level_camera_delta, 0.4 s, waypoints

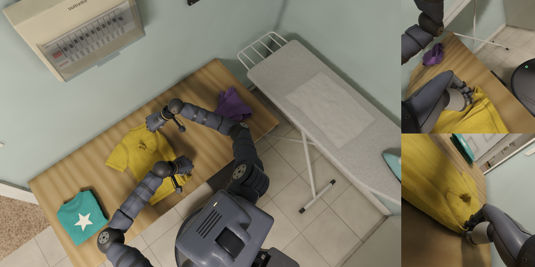R -227 1247 538, -19 97 17, -86 -8 -51, 0, tips 14 36 126, 21 51 126, 3 50 126, -12 47 122, -28 48 110. L -70 1249 315, -6 100 -3, -83 -7 -55, 0, tips 14 -39 125, 21 -51 126, 4 -50 125, -12 -47 122, -28 -49 110. Base. Camera 1266, 0 92 38, 100 0 0

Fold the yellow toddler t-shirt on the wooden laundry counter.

R499495499501500498500t505539480i498479490m502488494r500501500l500500500 L496494498500500499500t506465482i499521490m501510495r500499500l500500500 B500500500
